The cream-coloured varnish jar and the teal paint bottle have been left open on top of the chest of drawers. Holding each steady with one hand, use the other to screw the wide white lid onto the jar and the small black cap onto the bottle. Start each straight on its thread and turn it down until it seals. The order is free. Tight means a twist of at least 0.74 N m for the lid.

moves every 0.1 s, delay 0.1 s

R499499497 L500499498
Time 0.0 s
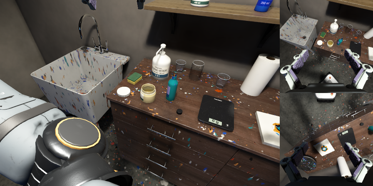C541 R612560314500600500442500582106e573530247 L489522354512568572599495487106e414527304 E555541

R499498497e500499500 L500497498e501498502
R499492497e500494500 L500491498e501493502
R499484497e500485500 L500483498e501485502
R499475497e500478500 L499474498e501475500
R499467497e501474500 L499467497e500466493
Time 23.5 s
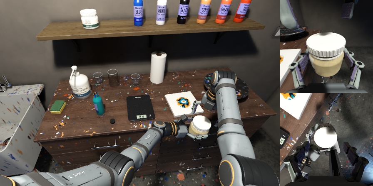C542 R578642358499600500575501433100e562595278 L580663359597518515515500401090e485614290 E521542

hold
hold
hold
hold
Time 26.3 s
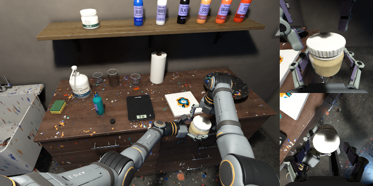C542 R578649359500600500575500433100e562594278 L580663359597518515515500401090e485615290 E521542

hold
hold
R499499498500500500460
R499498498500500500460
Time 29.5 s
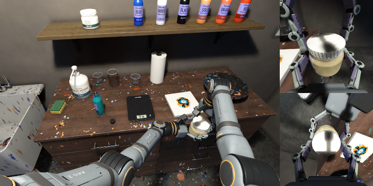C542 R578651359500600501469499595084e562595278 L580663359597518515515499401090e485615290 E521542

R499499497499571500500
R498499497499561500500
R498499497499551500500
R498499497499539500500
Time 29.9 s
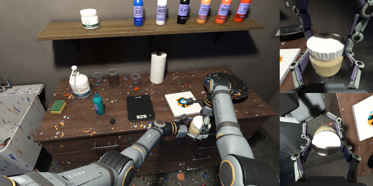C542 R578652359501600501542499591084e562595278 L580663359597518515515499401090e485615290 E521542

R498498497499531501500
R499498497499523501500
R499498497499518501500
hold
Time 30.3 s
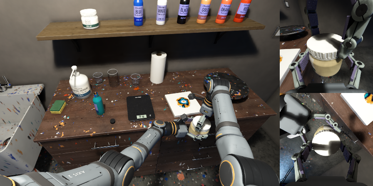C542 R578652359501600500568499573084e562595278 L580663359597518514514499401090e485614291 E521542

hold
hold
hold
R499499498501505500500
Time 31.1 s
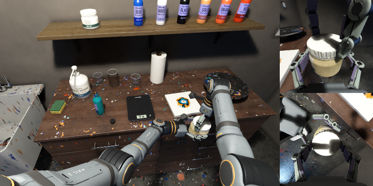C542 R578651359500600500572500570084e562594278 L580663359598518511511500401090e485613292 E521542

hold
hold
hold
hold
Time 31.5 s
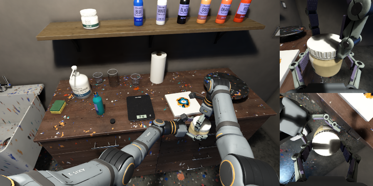C542 R578651359500600500572500570084e562595278 L580663359598518511511500401090e485613292 E521542

hold
R499500499500504500517
hold
hold
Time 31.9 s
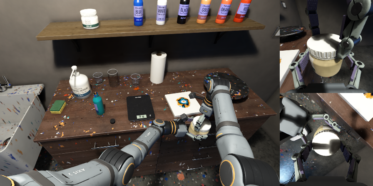C542 R578651359500600500572500569086e562594279 L580662359598518513513500401090e485614290 E521542

hold
hold
hold
R499496498
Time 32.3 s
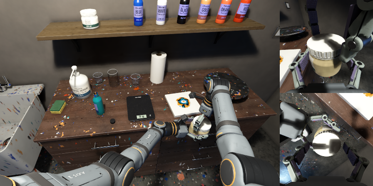C542 R578652359500600500574500567101e562594279 L580663359597518515516500401090e485615290 E521542

R499490498
R499481497
R499467497
R499456497
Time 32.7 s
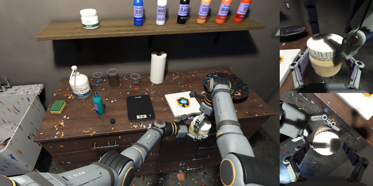C542 R578649359500600500574500567101e562594279 L580663359597518515515500401090e485615289 E521542

R499447498
R499447498 L497498499
R499455498 L493499501500498500500
R499468497500498500460 L486501505500495500500
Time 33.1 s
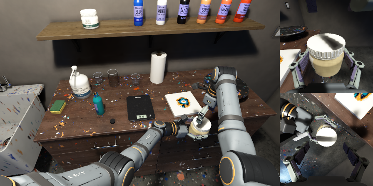C542 R578634359500600500574499567101e562591280 L580663359597518515515500401090e484615290 E521542

R499481498500492500460 L475503510500491500500
R499491497500482500460 L463505516500487500500
R499496498500465500460 L449506520500483499500
R499498498500449500460 L438506521500479499500
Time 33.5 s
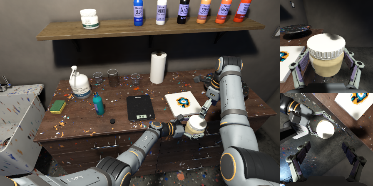C542 R578628359500600500567500575085e562590281 L572665363595518524525500403090e479621284 E521542

R499499498500439500500 L431504520500477499500
R499499498500434500500 L427502518500475500500
R499499498500433500500 L426499516501474500500
R500499498500432500500 L425497514501474500500
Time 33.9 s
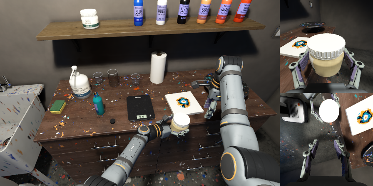C542 R578628359500600500510500600051e562590281 L552667370587519546547500412090e469629272 E521542

R500498498500432499500 L425495511501473499500
R500499498500432499500 L424494509501473499500
R500499498500432500500 L424494507500473499500
R499499498500432500500 L423493506501473500500
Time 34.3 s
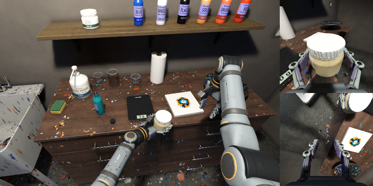C542 R578628359500600500441500581051e562589281 L529666374570518569570500428090e458632261 E521542

R500498498500432500500 L423493505500473500500
R500498498500433500500 L423493504501473500500
R500499498500433500500 L423493504501473500500
R500499498500433500500 L423494503501474499500
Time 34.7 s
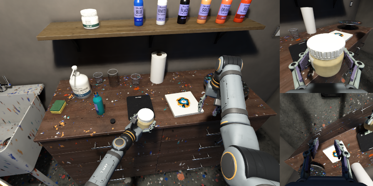C542 R578628359500600500402500521051e563589281 L505665376549518585587500450090e448633252 E521542

R500499498500432500500 L423495503501474500500
R500499498500432500500 L423497502500474500500
R500499498500432500500 L423499502500473500500
R500499498500432500500 L423501503500473500500
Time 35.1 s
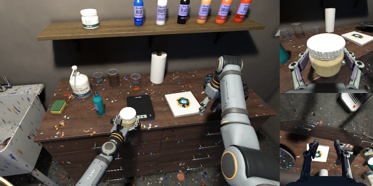C542 R578628359500600500413500451051e563589281 L482664377525518595597500475090e439631249 E521542

R500499498500432500500 L423503504500474500500
R500499498500432500500 L424504506501474501500
R500499498500432500500 L424507507500474501500
R500499498500434500500 L424508509500474501500
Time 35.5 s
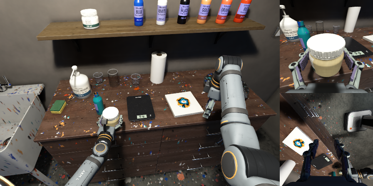C542 R578628360500600499468500405051e563589282 L458665379498518598600499502090e432630250 E521542

R501499498501440500500 L425509512500475500500
R501499497501449500500 L425509514500475500500
R501499497500461500500 L426508517500476501500
R501499497500473500500 L429509518500477501500
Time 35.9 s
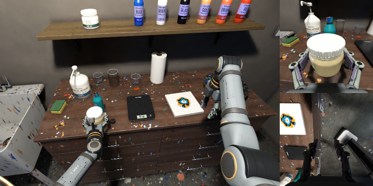C542 R578628359500600500530500405051e563590281 L435668383473518595596499528090e428628257 E521542

L435510517500479501500
L444512515501481500500
R501499498500498500500 L456515511500485500500
L469516507500489500500
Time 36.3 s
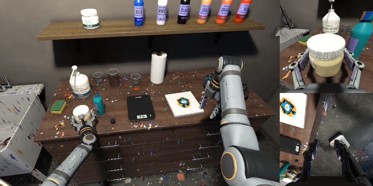C542 R579628359500600500547500411051e563590281 L415672389453517587588499548090e429627268 E521542

L482516503
L492514500
L498510499
L500506498
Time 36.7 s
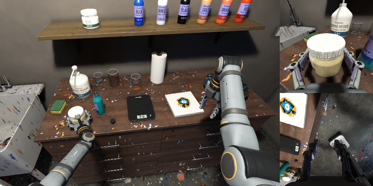C542 R579628359500600500547500412051e563589281 L409677390447517583584500554090e432627273 E521542

L501502498
hold
hold
hold
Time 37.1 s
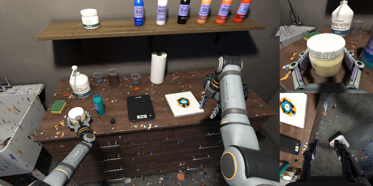C542 R579628359500600500547500412051e563589281 L409679390447517583584500554090e432627273 E521542

hold
hold
R502499498
hold
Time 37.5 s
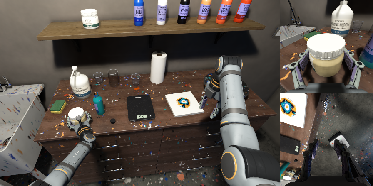C542 R579628359500600500547500412051e563589281 L409679390447517583584500554090e432627274 E521542

hold
hold
hold
hold
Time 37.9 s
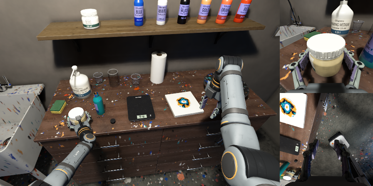C542 R579628359500600500547500412051e563589281 L409679390447517583584500554090e432627274 E521542

L501499499500500500515
hold
hold
hold
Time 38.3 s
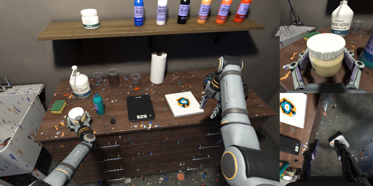C542 R579628359500600500547500412051e563589281 L409679390447517583584500554097e433627274 E521542

hold
hold
L501497497
L502496495
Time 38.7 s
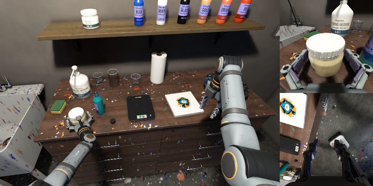C542 R579628359500600500547500412051e563589281 L409679390447517583584500554106e433627274 E521542

L505494491
L509491485
L515489480499500500500
L521487475497500500500
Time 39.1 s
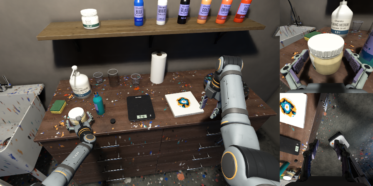C542 R579628359500600500547500412051e563589281 L411678388447517583584500554106e431627269 E521542

L526486474494501499500
L530488475490502497500
L534491480486504496487
L539494487483506495500
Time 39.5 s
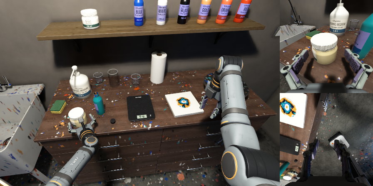C542 R579628360500600500547500412051e563589281 L418674380448524582585502553106e429628260 E521542

L543495494481509494474
L546496500481511493500
L546495504481513493461
L546494506481515493500
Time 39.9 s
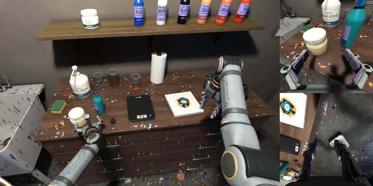C542 R579628360500600500547500412051e563589281 L431673379457543579589506545105e430629259 E521542

L545494507482516493460
L545493508483517492460
L543493508483517492471
L542493507484518492500
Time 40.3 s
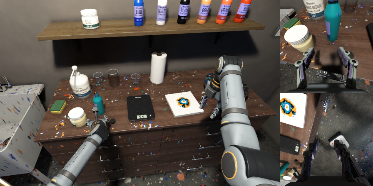C542 R579628360500600500547500412051e563589281 L445672381473560575596507529061e431629263 E521542

L539492506485517493500
L534492504488516493500
L527493503490513495500
L520494501493510496500
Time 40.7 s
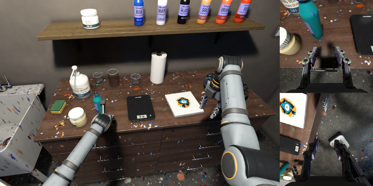C542 R579628359500600500547500412051e563589281 L456670383490573568599503511054e432628268 E521542

L513496500495507497500
hold
L503498499
hold
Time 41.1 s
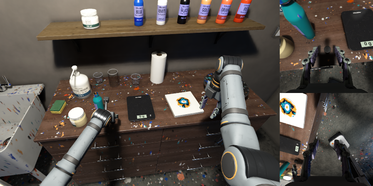C542 R579628359500600500547500412051e563589281 L460669383498577564600500503054e432627270 E521542

hold
hold
hold
hold
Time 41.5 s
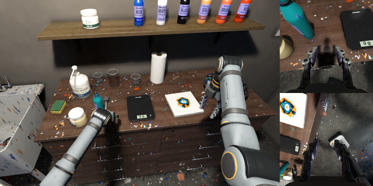C542 R579628359500600500547500412051e563589281 L461669383498577564600500503054e432627270 E521542

hold
hold
hold
hold
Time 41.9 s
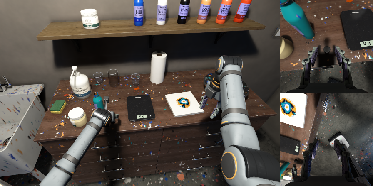C542 R579628359500600500547500412051e563589281 L461669383498577564600500503054e432627270 E521542

L502499499
L502500499
hold
L501499499
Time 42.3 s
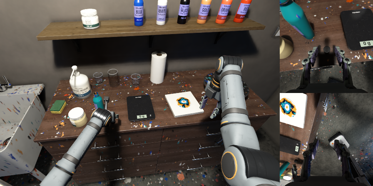C542 R579628359500600500547500412051e563589281 L461669383498577564600500503054e433628270 E521542

hold
hold
L500504501
L500510503
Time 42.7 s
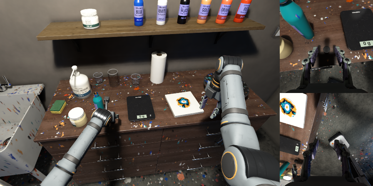C542 R579628359500600500547500412051e563589281 L461669383498577564600500503054e433628271 E521542

L501518505
L501524506
L501528507
L500528506
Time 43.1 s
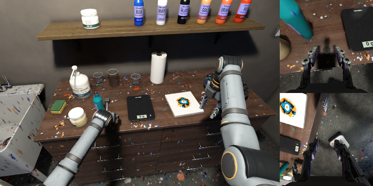C542 R579628359500600500547500412051e563589281 L461675385498577564600500503054e436628272 E521542

L500522504
L500515501
hold
hold
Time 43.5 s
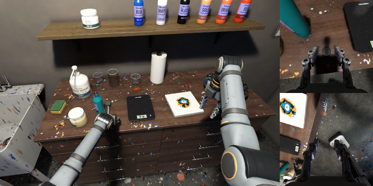C542 R579628359500600500547500412051e563589281 L461682387498577564600500503054e438628273 E521542

hold
L501499499500500500470
hold
hold
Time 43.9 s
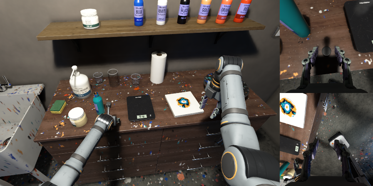C542 R579628359500600500547500412051e563589281 L461683387498577564600500503052e438628273 E521542

hold
hold
hold
L500498498
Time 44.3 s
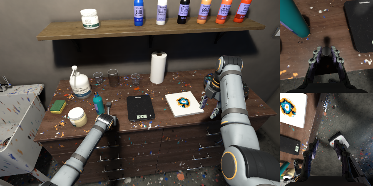C542 R579628359500600500547500412051e563589281 L461683387498577564600500503029e438628273 E521542

L500495498
L500491499
L499483499501499500500
L498475500501498500500
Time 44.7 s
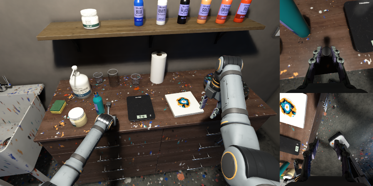C542 R579628359500600500547500412051e563589281 L461682387498577564600500503029e438628273 E521542

L496463500500497500500
L494453501500496500500
L490445503500494500500
L486441505500493500500
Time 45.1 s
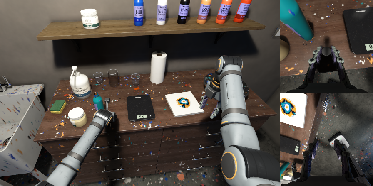C542 R579628359500600500547500412051e563589281 L460671387496576564600500506029e434627274 E521542

L482440509500492500500
L478440512500491501500
L474444517500490501500
L471449520500490501500
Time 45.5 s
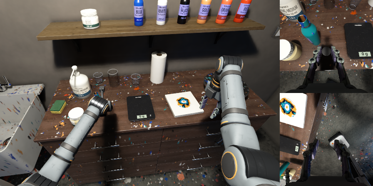C542 R579628359500600500547500412051e563589281 L454653391491577564599500515029e428622281 E521542

L471458520500491500500
L473466518500492500500
L478475514
L484483510501496500500
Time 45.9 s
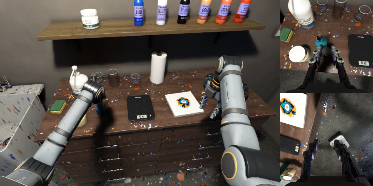C542 R579628359500600500547500412051e563589281 L445640397485577562597500524029e424617289 E521542

L491490505
hold
hold
hold
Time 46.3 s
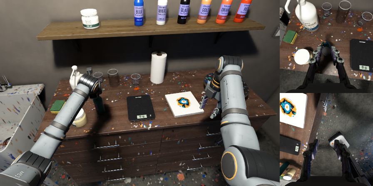C542 R579628359500600500547500412051e563589281 L442637399483576562596500527029e424615290 E521542

hold
L500498498
hold
hold
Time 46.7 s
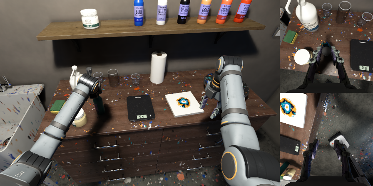C542 R579628359500600500547500412051e563589281 L442637399483576562596500527029e423615290 E521542

hold
L499502503506500503500
L497505507512500506500
L496508510518499508500
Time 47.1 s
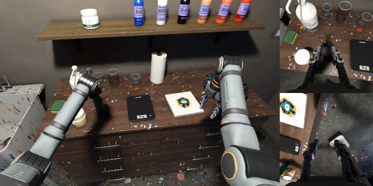C542 R579628359500600500547500412051e563589281 L442637400482575564596500527029e424616289 E521542

L495508510520500509500
L496506509517500507500
L497504507512500505500
L497502506
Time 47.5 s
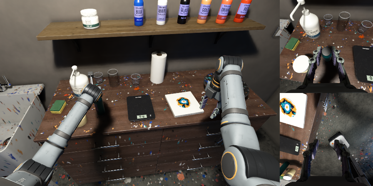C542 R579628359500600500547500412051e563589281 L440640403476560577596503527029e426620284 E521542

L497500506501500500500
L497499506494500497500
L498499505487500495500
L498500503482500493500
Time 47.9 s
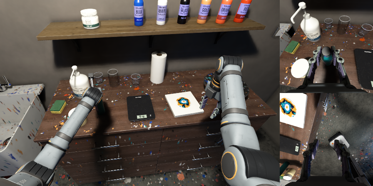C542 R579628359500600500547500412051e563589281 L439641406476559577596503527029e426619286 E521542

L500500502481500492500
L501501500485501493500
L501502498490501495500
L501503497
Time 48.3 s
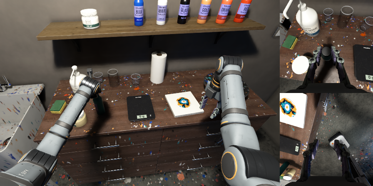C542 R579628359500600500547500412051e563589281 L439642407482574564596500527029e427615293 E521542

L500503497
hold
hold
hold
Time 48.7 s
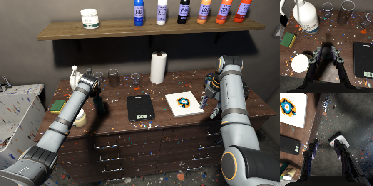C542 R579628359500600500547500412051e563589281 L439643407483576562596500526029e427615294 E521542

hold
L501499498500500500540
L501498498500500500540
L501498498500500500540
